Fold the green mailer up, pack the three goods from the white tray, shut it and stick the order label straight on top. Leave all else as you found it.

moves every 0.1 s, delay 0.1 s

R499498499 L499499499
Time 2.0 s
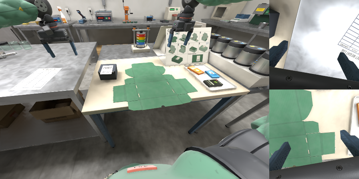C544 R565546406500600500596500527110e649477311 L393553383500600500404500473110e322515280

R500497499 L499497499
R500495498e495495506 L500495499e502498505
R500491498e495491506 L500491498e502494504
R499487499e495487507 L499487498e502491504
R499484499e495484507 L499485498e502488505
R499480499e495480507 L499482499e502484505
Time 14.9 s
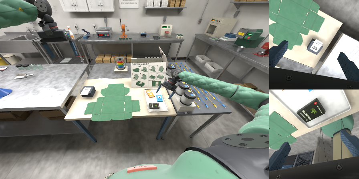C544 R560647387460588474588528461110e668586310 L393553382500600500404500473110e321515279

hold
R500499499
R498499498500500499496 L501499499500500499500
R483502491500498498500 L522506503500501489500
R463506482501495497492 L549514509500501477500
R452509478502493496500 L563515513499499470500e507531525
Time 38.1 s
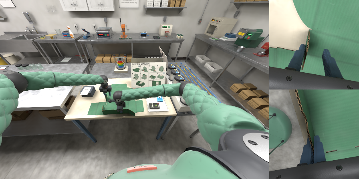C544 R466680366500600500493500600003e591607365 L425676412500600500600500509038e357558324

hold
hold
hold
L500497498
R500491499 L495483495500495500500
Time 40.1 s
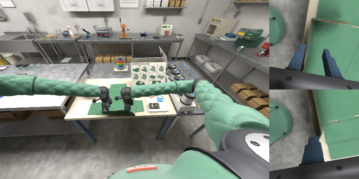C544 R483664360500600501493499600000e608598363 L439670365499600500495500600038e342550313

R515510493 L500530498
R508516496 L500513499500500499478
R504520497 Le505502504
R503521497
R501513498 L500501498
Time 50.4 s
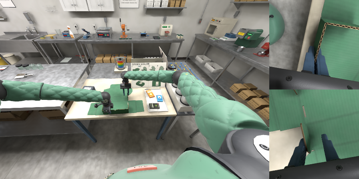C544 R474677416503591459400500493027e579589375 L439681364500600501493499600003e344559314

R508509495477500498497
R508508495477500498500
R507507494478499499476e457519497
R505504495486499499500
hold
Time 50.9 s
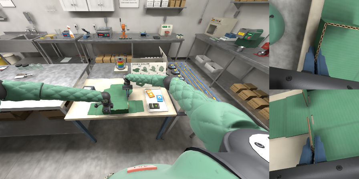C544 R479682413505567426400500492003e565599373 L439681364500600500493500600003e344559313

hold
hold
hold
hold
R501499497504500500500
R501498496510500501500
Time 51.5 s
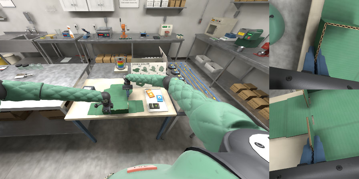C544 R479682413506566425400500492002e563599374 L439681364500600500493500600003e344559313

R501495495516499501500
R501495494520499501500
R501495493522499502500
R501495492524499502500e526486500
R501496492525499501500e524484500
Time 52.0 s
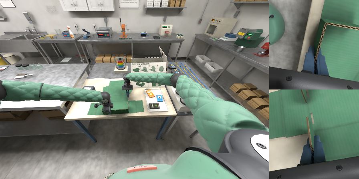C544 R479680411504585448400500493002e579594374 L439681364500600500493500600003e344559313

R501497491526499502500e522487499
R501498491525499502500
R501499490525499502500
R501500490526499502500
R501501490525499501500
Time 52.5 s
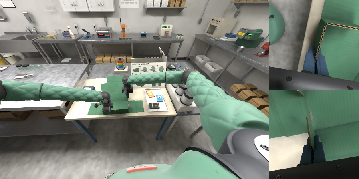C544 R479678408500600494400500493002e594586373 L439681364501600500493500600003e344559313

R501502490524499501500
R501503490524500501500
R501505490522500501500
R501505491522499501500
R502506492519499501500
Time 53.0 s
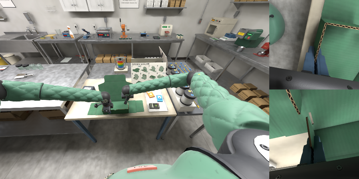C544 R479678404497591541400500493002e600587370 L439681365501600500493500600003e344559314

R501506493516500501500
R501507494512500501500e494510499
R501506495508500500500e494507500
R501506497503500500500
hold
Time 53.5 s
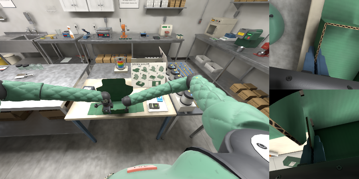C544 R479679401494574567400500492002e600592369 L439681365501600501493499600003e344560314

hold
L499503498499500501523
hold
hold
hold
L500495499
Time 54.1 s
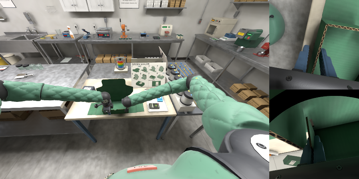C544 R480679401494573568400500492002e600593369 L439682365500600500493500600026e344560314

L501475499e500487501
R501506498 L499456498501502501497e496473498
L489454493502509506500e493467496
L477465487503516511496e495468495
L468483483505523516500e495476495
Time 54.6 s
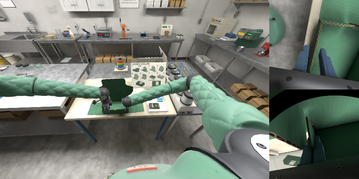C544 R480679401494573568400500492002e600593368 L437668363496600502499498600023e342549312

L462496481506528519495e490495490
L461502481506529520500e484512484
L460505481507529520496e478525477
Re497503500 L461509484509529519500e474536469
L463515489510529518500e472543462
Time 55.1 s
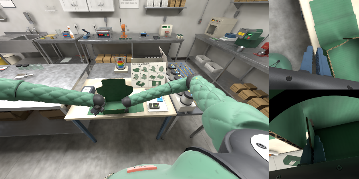C544 R479679401494573568400500492002e600593369 L417664354469593522548495587009e334548304

L463524495513530517500e470549453
L465531501516530514491e471551445
L466535504517530513500e473551438
L468535504516528512500e478545439
L480522502511518507500e488528460
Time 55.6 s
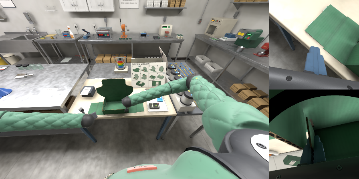C544 R480679401494573568400500492002e600593369 L399678354468572561588498548000e318572277

hold
R502507499 L501500500
L502500500
hold
hold
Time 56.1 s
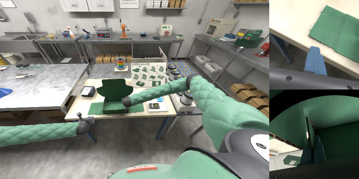C544 R480679402495573568400500492002e600593369 L393684355474564572594500534000e315579266

L500499500
hold
L501499500
L501499500
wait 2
R502506498498499503500 L501500500
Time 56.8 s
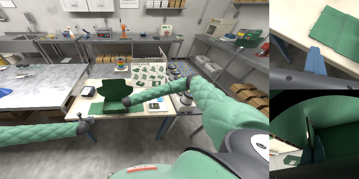C544 R480679402495573568400500492002e600593369 L393684355474564572594500534000e315579266

R503506499497499507500 L500502501500501500500
R504506499497500509500 L500502503
R504506499497500510500 L499501505
R503506499497500508500 L497500509
R502507499498500506500 L496500513
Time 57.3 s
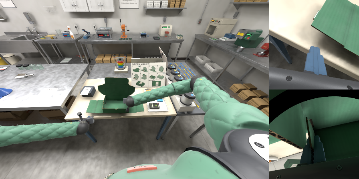C544 R481679402484572567401486492002e606594366 L392686357475564572594500533000e315579267

L494499519
L492499524
L492499523
R500506498498500500500 L495496518e504495512
R500506498498500497500 L504480511501503495500e497487500
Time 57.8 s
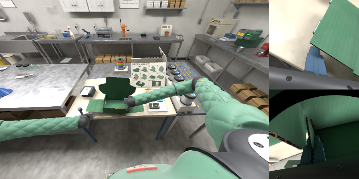C544 R481679402483572567402484492002e608594365 L388686368475565572594500533000e316578270

R499506498498500493500 L514463505501506489500e491480488
R498506498499500492500 L527456501500507484500e491478488
R498506498499499491500 L538458502499507481500e495482495
R499506498499499492500 L542466503498508480500e497486499
R500506498499500494500 L538477503497509481516e499489502
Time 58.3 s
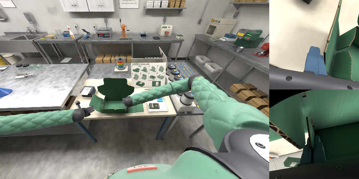C544 R480680402492573568400496492002e603593368 L401667371500568573594475523000e313569266

L533485502497509483500
L528491501498510486536
L526496501497510490500
L526500502496510494527
L525505502494508498500
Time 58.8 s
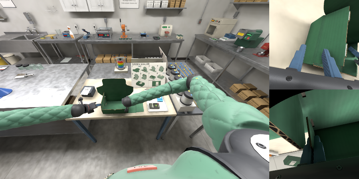C544 R480679402494573568400499493002e601593369 L417662372530568567588453509046e313565267

L523509502492506501509
R501506499 L520511503491505503500
R501506499 L514512504491504506500
L511512505492503510500e526479545
L508513507492502513500e527488542
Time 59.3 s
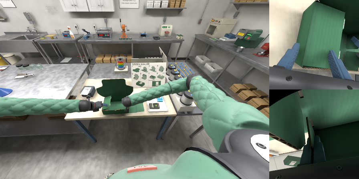C544 R480679401495574567400500493002e600593369 L427668374532579553591458506063e321555285

L505516508492502515500e528494540
L503516509492502516492e528497538
L500517510492501517500e528505535
L498517510493500517481e525510530
L495515511494500515500e522515524
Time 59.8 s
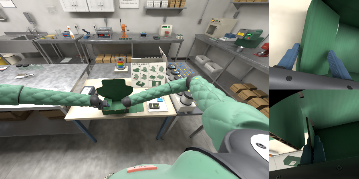C544 R480680401495574567400500493002e600593369 L428677379510591540599486507053e333552303

R499506498499499500500 L497516512495501511500e517518518
L496517512497500506500e514520513
L497515510500500502493e509515508
L495509508
L495504507501500500492
